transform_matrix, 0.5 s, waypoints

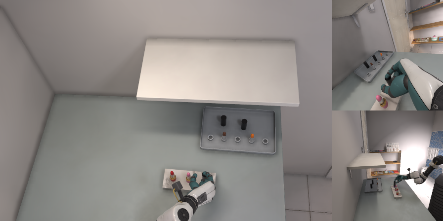R 442 -449 112, 78 -26 -57, -30 -95 2, 10, tips 15 28 125, 16 64 126, 7 43 74, -10 40 66, -21 39 59. Base. Camera -42 -217 1438, 51 -15 -85, -43 -90 -10
matrix: 0.552 -0.302 0.777 0.442 -0.161 -0.953 -0.256 -0.449 0.818 0.016 -0.575 0.112; gripper: 0.010; thumb: 0.015 0.028 0.125; index: 0.016 0.064 0.126; middle: 0.007 0.043 0.074; ring: -0.010 0.040 0.066; little: -0.021 0.039 0.059
base: 0.000 0.000 0.000

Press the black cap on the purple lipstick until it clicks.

matrix: 0.568 -0.304 0.765 0.432 -0.183 -0.953 -0.243 -0.446 0.803 -0.002 -0.596 0.130; gripper: 0.012; index: 0.014 0.067 0.125; little: -0.021 0.040 0.059
